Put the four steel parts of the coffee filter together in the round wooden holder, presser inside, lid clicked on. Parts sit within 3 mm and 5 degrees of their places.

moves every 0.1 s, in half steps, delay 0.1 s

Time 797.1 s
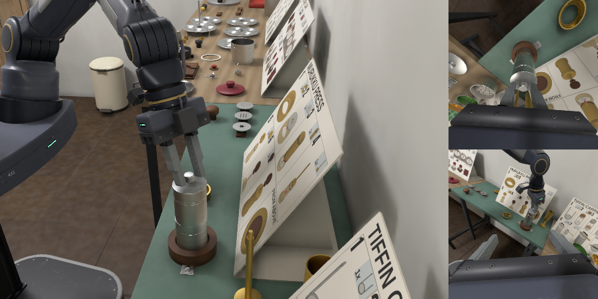C530 R410570394587544521539463416110e315497426 L487600397525593474573500569038e436526479

hold
L498494504
L495476504
L492456507
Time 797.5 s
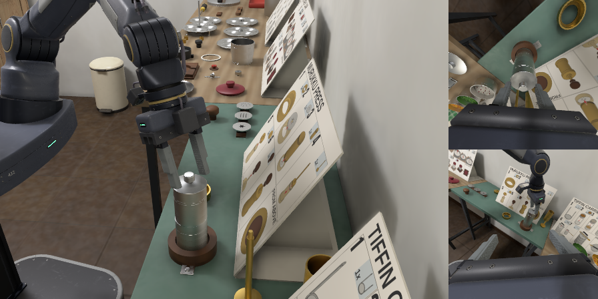C530 R410570394587544521539463416110e315497426 L487600397525594474573500569050e436526479

L490434511e491478518
L489424512e490476519
L492436511
L494456508
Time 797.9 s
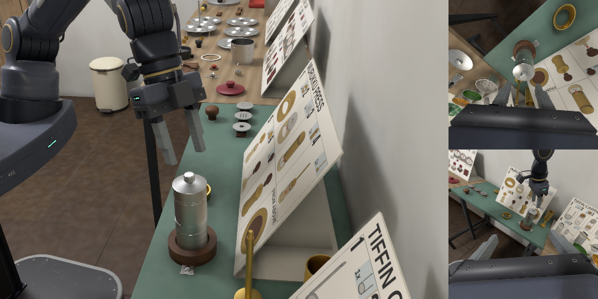C530 R410570394587544521539463416110e315497426 L486588399525593474573500569050e434521482

L495478504
hold
hold
hold
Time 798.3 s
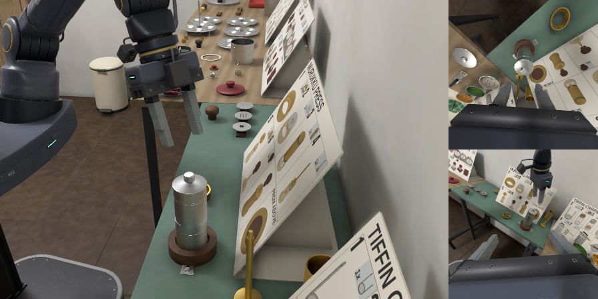C530 R410570394587544521539463416110e315496426 L485582399525593474573500569050e433520483

hold
hold
hold
hold
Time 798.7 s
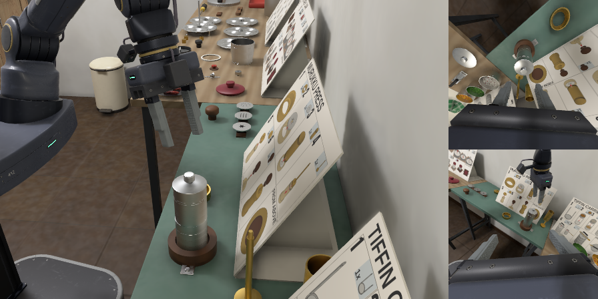C530 R410570394587544521539463416110e315496426 L485582399525593474573500569050e433520483

hold
hold
hold
hold
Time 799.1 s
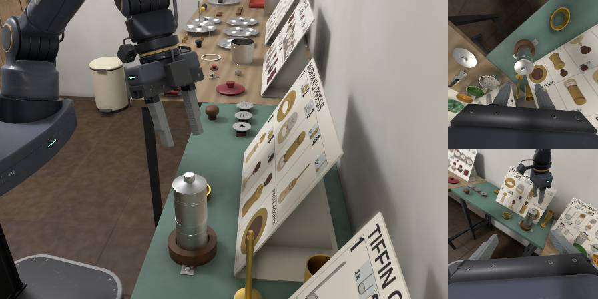C530 R410570394587544521539463416110e315496426 L485582399525593474573500569050e433520483

done
